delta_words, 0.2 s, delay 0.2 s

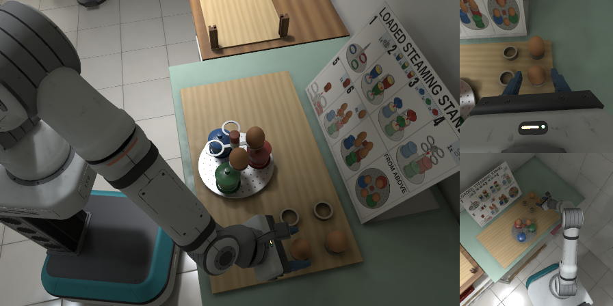R 110 705 204, 72 67 18, 25 0 -97, 61. Camera 770, -3 85 52, 100 4 0

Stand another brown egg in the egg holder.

R right 8 down 19 away 2 tipaway 0
